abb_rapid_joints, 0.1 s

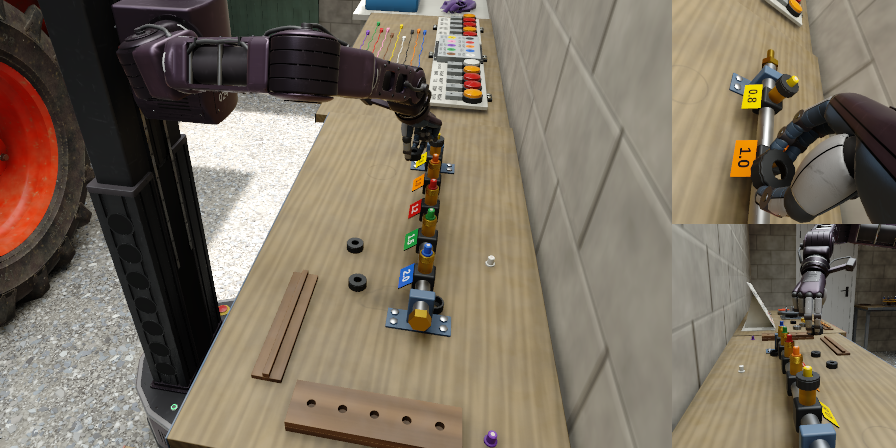R joints 104 27 -117 99 98 -31 3, 500 27 995, 0 0 -100, 41 91 0, 28, tips 13 19 104, 20 59 105, 6 60 105, -8 35 47, -18 35 43. Torso joints 700. Base. Camera 512 -911 1495, -15 79 -60, 98 19 0
MoveAbsJ [104.0,27.0,-117.4,99.4,97.7,-30.9,3.1], vmax, fine, tool0;
g_MoveTo 27.8;
Set_thumb [12.9,19.0,104.3];
Set_index [20.1,59.0,105.0];
Set_middle [5.5,59.8,105.3];
Set_ring [-8.1,35.5,47.0];
Set_little [-18.4,35.0,43.0];
Set_torso [700.2];
Set_base [0.0,0.0,0.0];

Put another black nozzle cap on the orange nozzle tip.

MoveAbsJ [101.1,20.6,-111.5,87.3,105.5,-36.2,-6.7], vmax, fine, tool0;
g_MoveTo 13.3;
Set_thumb [13.6,27.6,102.7];
Set_index [19.4,55.2,104.2];
Set_middle [5.4,54.8,103.7];
Set_ring [-8.2,34.7,47.6];
Set_little [-18.2,35.0,43.1];
Set_base [-0.1,0.1,0.0];
